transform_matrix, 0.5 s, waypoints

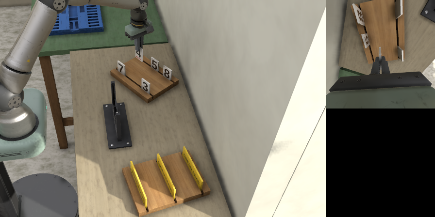R 561 274 140, 0 0 -100, -88 -47 0, 5. Camera 348 -1098 1170, 17 68 -71, 98 -20 4
matrix: 0.469 -0.883 0.003 0.561 -0.883 -0.469 0.003 0.274 -0.001 -0.004 -1.000 0.140; gripper: 0.005

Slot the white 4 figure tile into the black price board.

matrix: 0.172 -0.985 -0.003 0.471 -0.985 -0.172 -0.005 0.106 0.005 0.004 -1.000 0.213; gripper: 0.000
